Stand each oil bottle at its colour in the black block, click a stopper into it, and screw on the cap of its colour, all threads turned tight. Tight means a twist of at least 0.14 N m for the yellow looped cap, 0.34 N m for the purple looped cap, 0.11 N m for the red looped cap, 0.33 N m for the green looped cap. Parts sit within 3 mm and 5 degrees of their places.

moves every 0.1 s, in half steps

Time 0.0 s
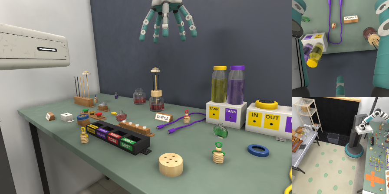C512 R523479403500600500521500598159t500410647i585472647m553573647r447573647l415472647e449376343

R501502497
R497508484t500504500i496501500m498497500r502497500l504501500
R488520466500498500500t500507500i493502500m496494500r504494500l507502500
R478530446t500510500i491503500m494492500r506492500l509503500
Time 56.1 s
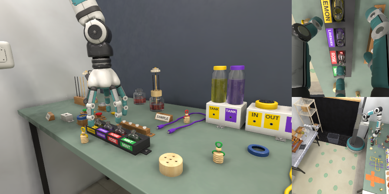C512 R468540383500600500599500485122t500431652i584473648m540555652r459556653l416473648e424387379

Rt500470494i534489483r482525493
Ri515495490l485495490
Rm503504498l490497492
Ri505498496m501502499
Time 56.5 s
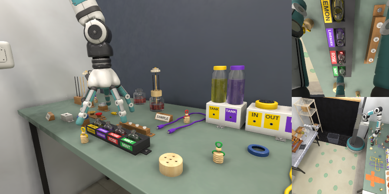C512 R468540383500600500599500485159t500410647i606465636m553572647r447572647l390464632e424387379

Rt500503500i508498493m500500499r501500500
R502502499500494500500t500508500m497497500r503497500
R504502503500490500500t500510500m496494500r504494500
R505502506501486502500t500510500m494493500r505492500
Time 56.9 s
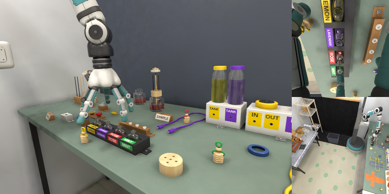C512 R468540384500600500599500490150t500419647i612464630m549568647r451568647l388464630e424387379

R507504510501484502500t500508499m494492499r506492499
R509504513500480500500t500506499m494492499r506491499
R510504515500474500500t500505500m494491500r506491500
R511504517502470499500t500505500m494491500r506491500
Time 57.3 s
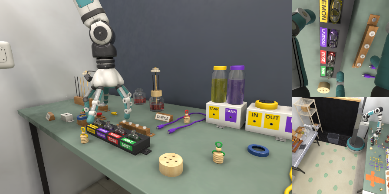C512 R470541387500600500600500504129t500427647i612464630m542558646r458558646l388464630e425388381

R511504519502470499500t500506500m493491500r507491500
R512504521500470500500t500507500m493491500r507491500
R511504519500468500500t500507500m493491500r507491500
R511506519500468500500t500508500m493491500r507491500
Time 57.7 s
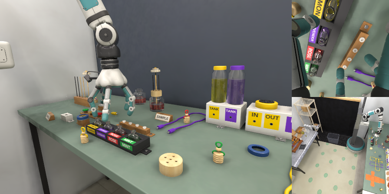C512 R473541393500600500595500530103t500436647i612464630m533546647r467546647l388464630e426389383

R511506519500468500500t500508500m493490500r507491500
R514506520500470500500t500508500m493490500r507490500
R513506518502470499500t500508500m493490495r507490495
R511508519503468501500t500509500m493490491r507490491
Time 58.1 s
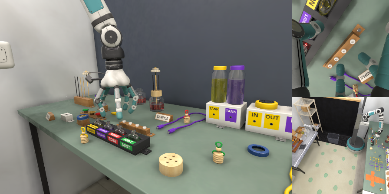C512 R475542398500600500585500552076t500446647i612464630m524534644r475534644l388464630e427391386

R511510519501468502500t500510500m494491489r506491489
R511510519500470500500t500511497m494492491r506492491
R511510517500474500500t500511492m494492494r506492494
R509512513500478500500t500511489m494491497r506491497
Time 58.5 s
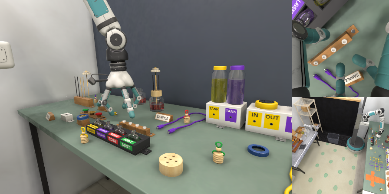C512 R477544402499600500572501569049t500461641i612464630m517523633r483523633l388464630e429393389

R507514510502482499500t500510489m496495499r504495499
R505512506502486499500t500510494m497496500r503496500
R503512501500492500500t500509497m497496500r503496500
R502508499t500508499m497496500r503496500
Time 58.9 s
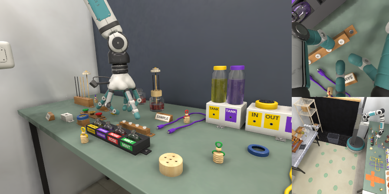C512 R478547404500600500566500575032t500473633i612464630m513518633r487518633l388464630e431396390

Rt500506500
Rt500505500
Rt500501499m499499499r501499499
R501504497t500501500m500499500r500499500
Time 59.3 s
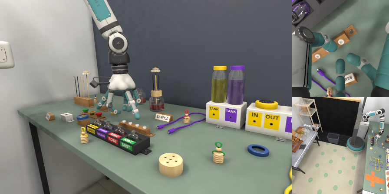C512 R478546404500600500566500575025t500478632i612464630m511515632r489515632l388464630e431396390

R499516498t500501500
R499530498t500503499i500499500m499498499r501498499
R499536498t500501500i501499499m500501500r500501500
R499536498t500502500m500501500r500501500
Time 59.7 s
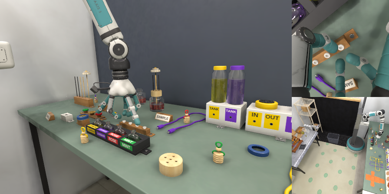C512 R478552404500600500566500575022t500480632i612463630m511515632r489515632l388464630e434399391

R501530497
R501524497
R501514497
hold
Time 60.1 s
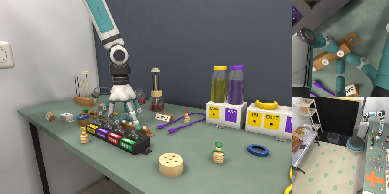C512 R478556404500600500566500575023t500481632i613463629m511516633r489516632l388464630e436403392

hold
Rt500501500m500499500r500499500
Rt500504500m498496500r503496500
Rt500505500m497496500
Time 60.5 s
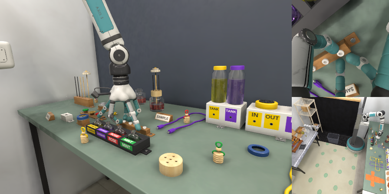C512 R478556404500600500566500575018t500483633i613463629m510514633r490514633l388464630e436403392

Rt500505500m497496500r503496500
Rt500505500m497496500r503496500
Rt500505500m497496500r503496500
Rt500505500m497496500r503496500
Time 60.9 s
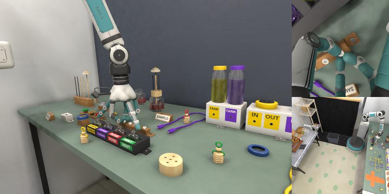C512 R478556404500600500566500575008t500489633i613463629m507510633r493510633l388464630e436403392

R499502498t500501499m499499499r501499499
Rt500503497i498501502m498498497r502498497l502500501
Rt500503496i495502505l505501504
Ri493503506l506502505
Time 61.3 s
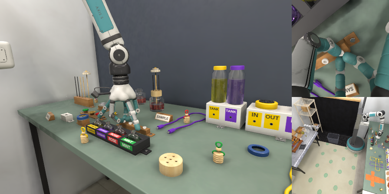C512 R478556404500600500566500575008t500489632i610464632m507510633r493510633l391464632e436403392

Ri493502506l506502505
Rt500503498i494502505l506502505
Ri494502504l506502505
Ri497501502l506502504
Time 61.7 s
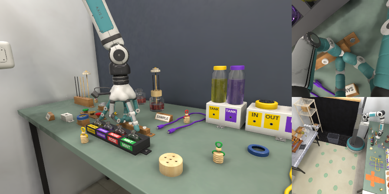C512 R478556404500600500566500575008t500489632i602467639m507510633r493510632l398467638e436403392

hold
Ri496501502
R500502496l504501502
R500490496i495501503l505501503
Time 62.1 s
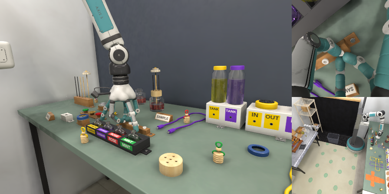C512 R478556404500600500566500575008t500489632i598468640m507510633r493510632l402468640e436403392

R498472496i495502503l505502503
R493458495
R483452488
R463452478
